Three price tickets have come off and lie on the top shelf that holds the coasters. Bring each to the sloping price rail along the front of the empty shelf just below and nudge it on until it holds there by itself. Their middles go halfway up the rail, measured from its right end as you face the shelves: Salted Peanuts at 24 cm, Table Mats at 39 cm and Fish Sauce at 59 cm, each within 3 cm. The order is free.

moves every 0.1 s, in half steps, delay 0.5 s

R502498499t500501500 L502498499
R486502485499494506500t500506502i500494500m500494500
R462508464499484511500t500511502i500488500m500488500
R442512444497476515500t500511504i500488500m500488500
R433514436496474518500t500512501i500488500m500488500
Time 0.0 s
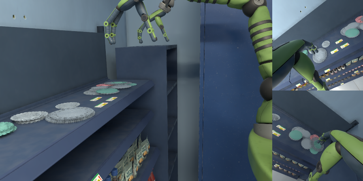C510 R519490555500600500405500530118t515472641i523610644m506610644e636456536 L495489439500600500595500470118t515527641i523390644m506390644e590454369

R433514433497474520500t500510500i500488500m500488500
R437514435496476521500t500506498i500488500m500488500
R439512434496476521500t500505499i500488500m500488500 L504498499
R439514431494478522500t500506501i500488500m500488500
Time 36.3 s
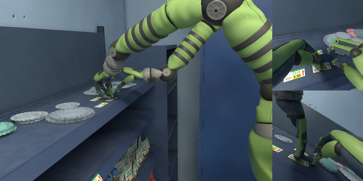C510 R469544507428567517435426515024t515521647i523561644m506561644e598463500 L467547493516588544595498469000t515466646i523455643m506457642e550472396

R498502491492500503500t503496500
R502502499481500507500t505495500
R504504505469500512500t506495500
R506504508459500516500t507495500
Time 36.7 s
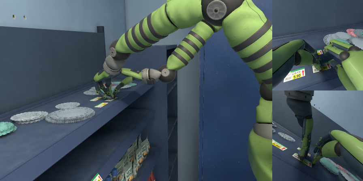C510 R468544504429567519434426513022t512524646i523561644m506561644e597463497 L467547493516588544595498469000t515466646i523455643m506457642e550472396

R506506508457500516500t508495500
R508506507455500517500t508495500
R506508505455498517500t508495500
R506508505455498517500t508494500
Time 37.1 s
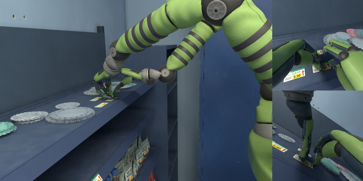C510 R468544504427567515436426518023t511523646i523561644m506561644e597463499 L467547493516588544595498469000t515466646i523455643m506457642e550472396

R504506502461498515500t509493500
hold
Rt508492500
hold
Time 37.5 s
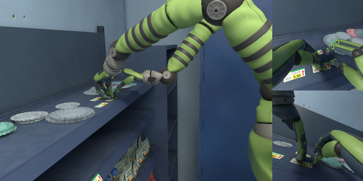C510 R469544506422562501442426534022t513523646i523561644m506561644e596464506 L467547493516588544595498469000t515466646i523455643m506457642e550472396

R499504486494500502500t507492500
Rt508491500
hold
hold
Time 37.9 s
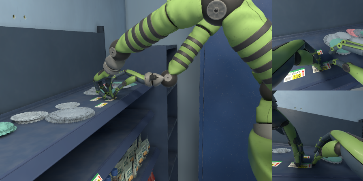C510 R470544508418557492446429545022t515523647i523561644m506561644e595465510 L467547493516589544595498469000t515466646i523455643m506457642e550472396

R500504490t507490499
R501504494
R503504500
R505502504t506490499
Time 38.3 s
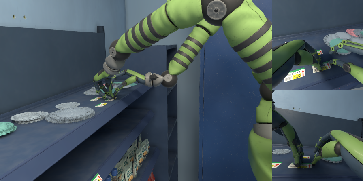C510 R470544508418557492447429546023t515523647i523561644m506561644e595465510 L467547493516589544595498469000t515466646i523455643m506457642e550472396

R506500505
R507496509502500499500t501492499
R506494508514500495500t500494499 L503504498
R505492504525500490500t499495499
R504492499525500490500t494497499
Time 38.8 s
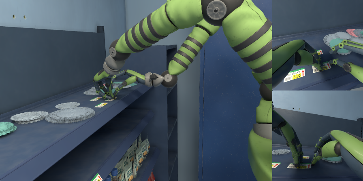C510 R470544509418556491447429546024t518522647i523561644m506561644e595465511 L467547493516588544595498469000t515466646i523455643m506457642e550472396

Rt493498499
R502496499t495498499
Rt494499499
Rt495499499
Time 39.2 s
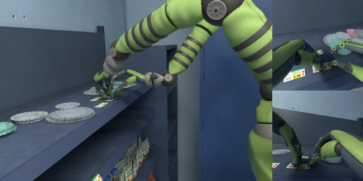C510 R470544509419558493445429544029t523517647i523561644m506561644e597464511 L467547493516588544595498469000t515466646i523455643m506457642e550472396

Rt495500499
L503504500
R503498500t498499499
R502498496508500497500t501500500
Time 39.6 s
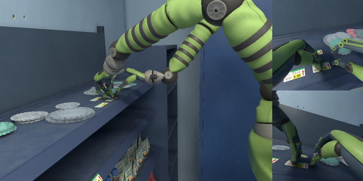C510 R471543510421561498443427537028t518518647i523561644m506561644e598463510 L467547493516588544595498469000t515466646i523455643m506457642e550472396

R500496493522500493500t502501500
R496496485536500488500e502498460
R497496482543500484500e504498449
R495498481543500484500e501498446
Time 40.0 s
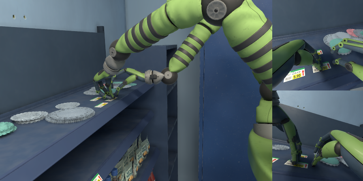C510 R470543510421561498443427537025t513520646i523561644m506561644e597463510 L467547493516588544595498469000t515466646i523455643m506457642e550472396

R495502481537500486500 L504504499
R495506481527500489500
R495504481
R494504479
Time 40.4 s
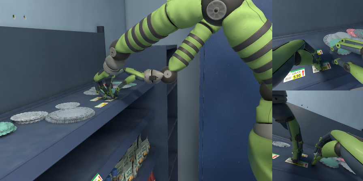C510 R470543509424565507439425526024t515521647i523561644m506561644e598463505 L467547493516588544595498469000t515466646i523455643m506457642e550472396

R494504476t500498500
R494502479t501497500
Rt501496500
R501502494492500503500t503495500
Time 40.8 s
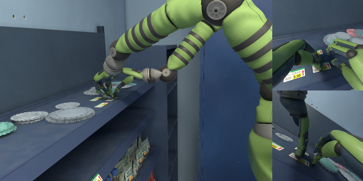C510 R469544506428567518434426514023t514523647i523561644m506561644e598463499 L467547493516588544595498469000t515466646i523455643m506457642e550472396

R503502500481500507500
R505504506469500512500t505495500
R507504509461498515500
R507506509458498517500t506494500
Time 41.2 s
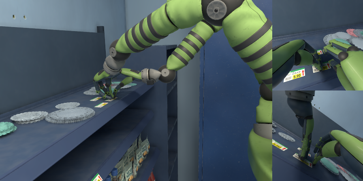C510 R468544504429567520434426513022t512523646i523561644m506561644e597463496 L467547493516588544595498469000t515466646i523455643m506457642e550472396

R507506509455498517500
R506506508455500517500t506494500
R506508508455500517500
R505508504461500515500t506493500
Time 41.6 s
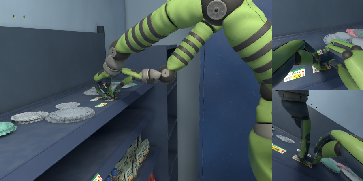C510 R469544505426566512437425522023t512523646i523561644m506561644e597463501 L467547493516588544595498469000t515466646i523455643m506457642e550472396

R503506500t506493500
hold
hold
hold
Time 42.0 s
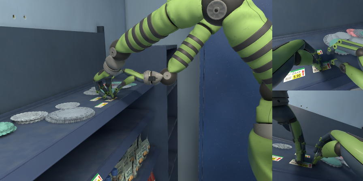C510 R469544507420560498444427538023t514523647i523561644m506561644e596464507 L467547493516588544595498469000t515466646i523455643m506457642e550472396

R502504496t500494499
Rt499494499
R502502496t498494499
R502500496
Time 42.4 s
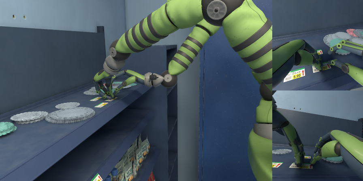C510 R469544507418556491446429546025t519521647i523561644m506561644e595465510 L467547493516588544595498469000t515466646i523455643m506457642e550472396

R503498498t497494499
hold
Rt497494499
hold
Rt497495499
hold
Rt497496499
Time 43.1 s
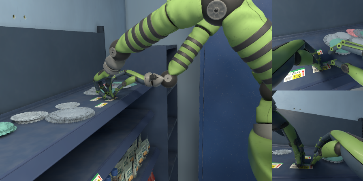C510 R469544507418556491447429546025t517521647i523561644m506561644e595465510 L467547493516588544595498469000t515466646i523455643m506457642e550472396

R503498500503500498500
R502492499509500495500
R501488502519500493500
R502486503527500489500t498497499
R505488506531500488500t500499500
R506490508534500489500t501501500
R505496504537500486500t502502500
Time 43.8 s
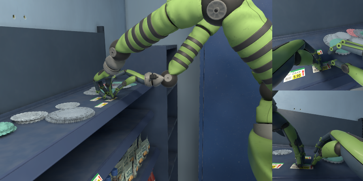C510 R469544506418557492446429545026t515520647i523561644m506561644e596464510 L467547493516588544595498469000t515466646i523455643m506457642e550472396

R500502497542500485500
R497506487541500484500
R495510484537500486500e494504449
R495508481527500489500
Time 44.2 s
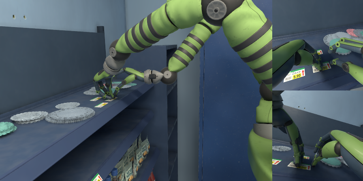C510 R470542508422562501442426534026t514519646i523561644m506561644e598463508 L467547493516588544595498469000t515466646i523455643m506457642e550472396

R494506476
R493504475
R492504471t500498500
R493502475
